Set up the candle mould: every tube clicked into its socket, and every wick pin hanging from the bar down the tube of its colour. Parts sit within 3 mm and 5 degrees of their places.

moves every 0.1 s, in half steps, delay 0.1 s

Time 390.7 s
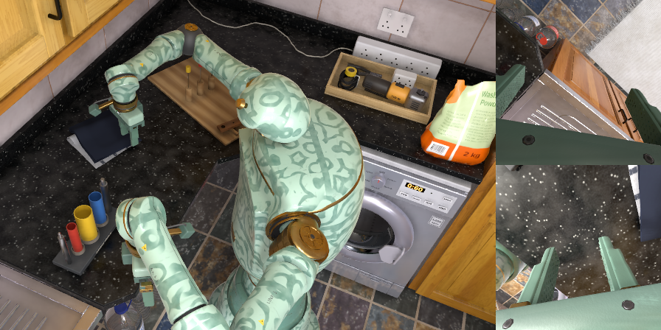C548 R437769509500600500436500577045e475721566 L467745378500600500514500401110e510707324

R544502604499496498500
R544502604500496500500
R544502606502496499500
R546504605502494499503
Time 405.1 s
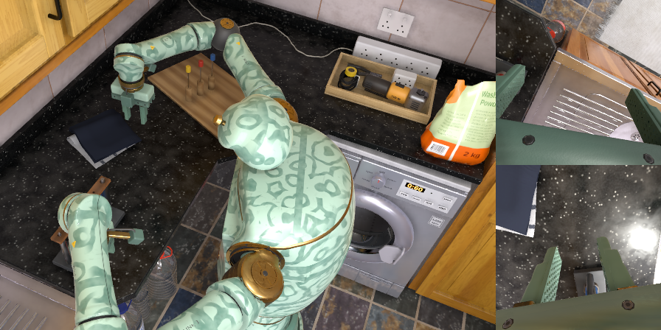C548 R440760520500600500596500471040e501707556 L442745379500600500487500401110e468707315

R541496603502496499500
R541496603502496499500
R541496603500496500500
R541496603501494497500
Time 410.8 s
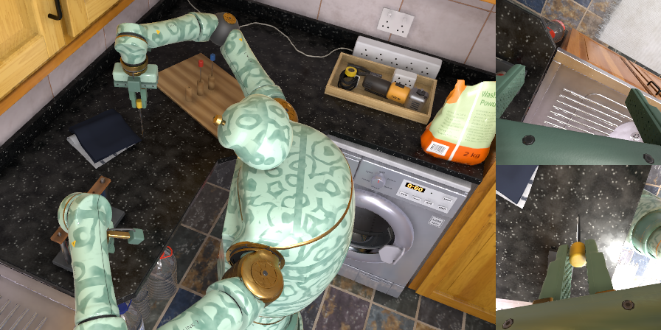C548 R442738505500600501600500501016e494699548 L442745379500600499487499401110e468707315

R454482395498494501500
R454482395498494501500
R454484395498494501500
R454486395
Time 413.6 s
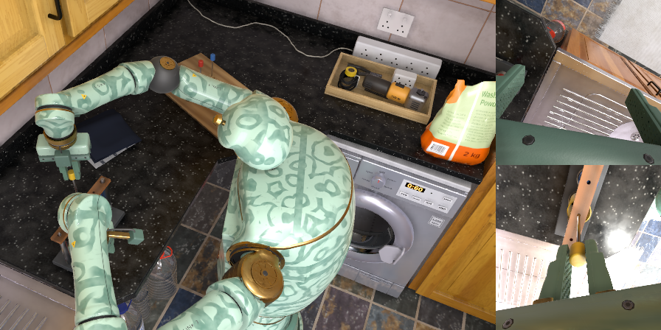C548 R413746446499600500599501512016e463701497 L442745379500600500487500401110e468707315

R501578502
R500582500
R503580498
R504572500
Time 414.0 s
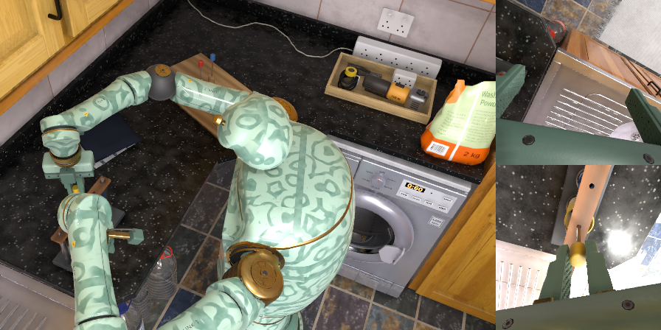C548 R412761446500600500599500512016e462709499 L442745379500600500487500401110e468707315

R503562501
R502550499
R502534499
R502522499500500500516
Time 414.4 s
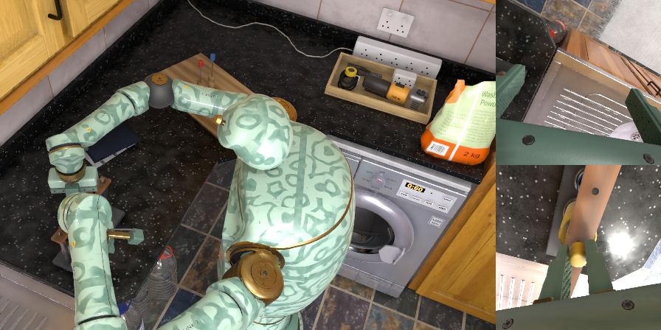C548 R413774446499600500599500512016e460717501 L442745379500600500487500401110e468707315

R502510499
hold
R500500500
hold
hold
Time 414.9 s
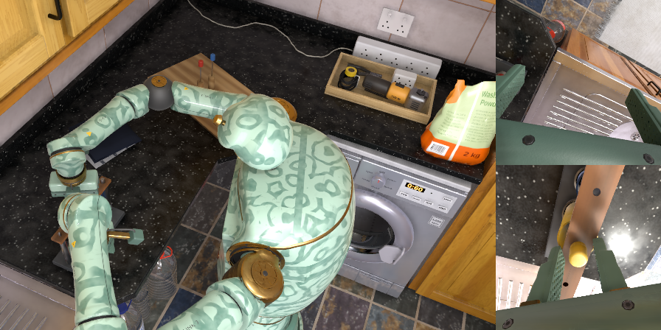C548 R413776446500600500599500512032e460719501 L442745379500600500487500401110e468707315

hold
R503470505500498500500
R507442517500496500500
R520438544502492499500
R535452572502488499500
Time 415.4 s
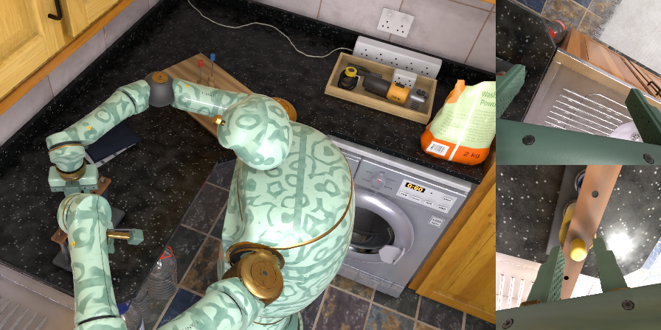C548 R413770448499600500599501514032e461715502 L442745379500600500487500401110e468707315

R543466591503484501500
R547476598503484501503
R548484599503484498500
R548488599503484498500
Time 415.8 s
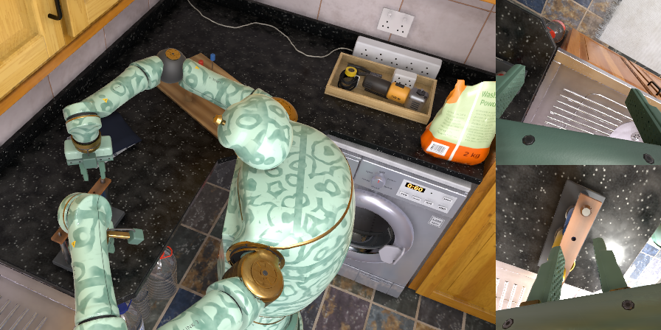C548 R421762465498600502597501524034e468709521 L442745379500600500487500401110e468707315

R546490600503484498500
R547492602503482498500
R549494601503482501500
R548496599503484501500
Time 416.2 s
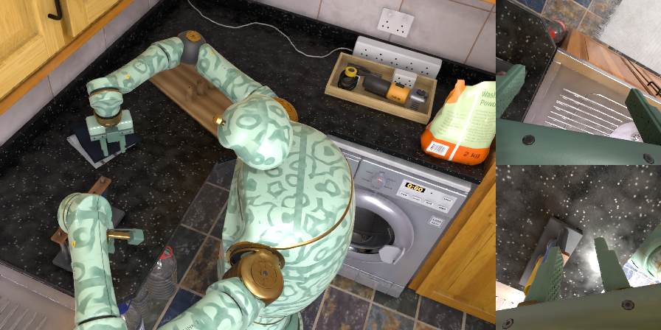C548 R431760487498600504593500536035e480707539 L442745379500600500487500401110e468707315

R548496599503484498500
R547494602503484498503
R547496602503484501500
R547496602503484501500
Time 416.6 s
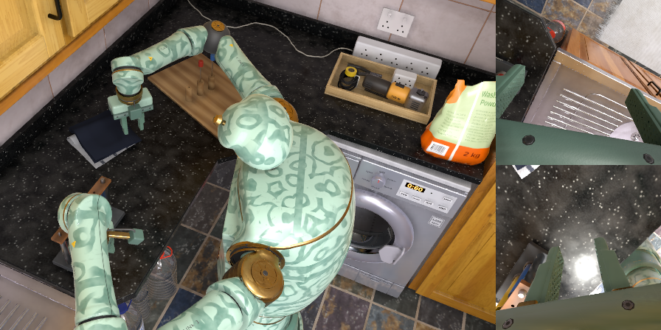C548 R440759508497600505588500547038e497708553 L442745379500600500487500401110e468707315

R546496600504484500500
R546496600504484500500
R546496600503482501500
R547496602503482501500
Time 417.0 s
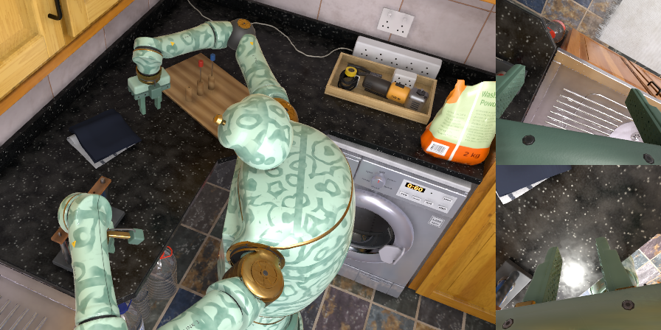C548 R450758530495600507582500557038e515711562 L442745379500600500487500401110e468707315

R547498602504484502500
R547498602504484502503
R546498600504484500500
R546498600504484500500
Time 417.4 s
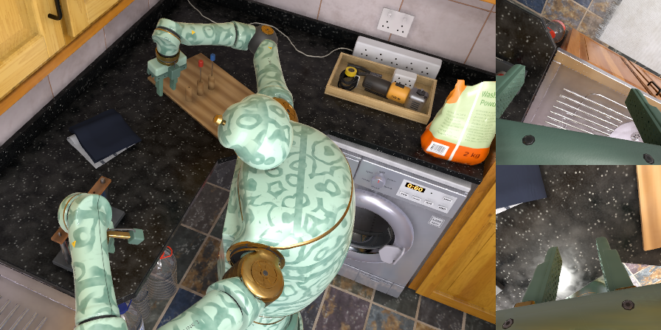C548 R460757552492599507574501567041e532719567 L442745379500600500487500401110e468707315

R546498600503484501500
R547500602503484501500
R547500602504484502500
R547500602505484501500
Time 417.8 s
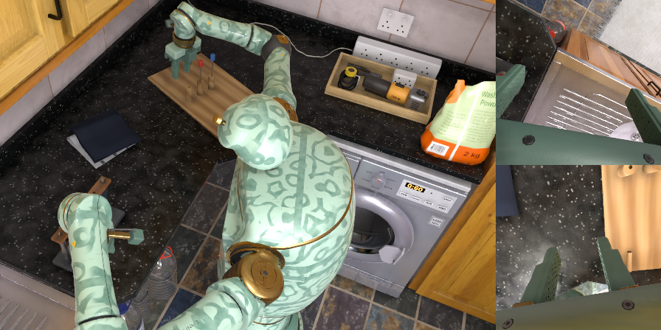C548 R469757573490599507566501575041e543726567 L442745379500600500487500401110e468707315

R547498602504484500500e519518496
R547500602503484501503e511516496
R547502602503484501500
R548504599504484502500
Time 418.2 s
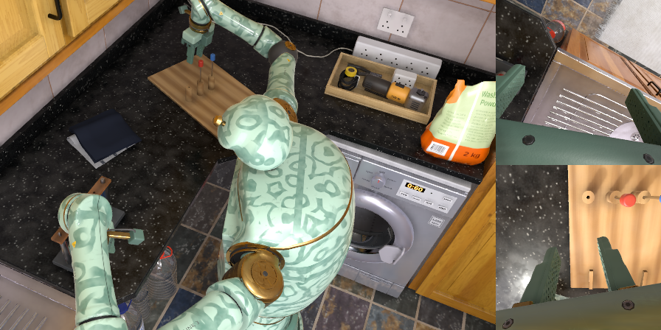C548 R479757595488599507556501583044e548730566 L442745379500600500487500401110e468707315

R546512596503484501500
R542520589503486501500
R533530573504488502500
R525538552503490501500
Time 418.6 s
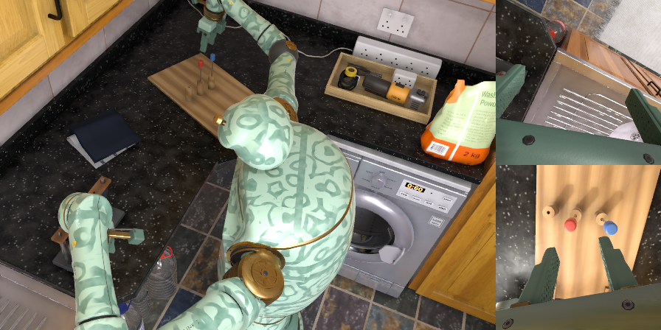C548 R489760617485599506545501589044e547729567 L442745379500600500487500401110e468707315

R517542530
R507538512
R502522503503500501500
hold
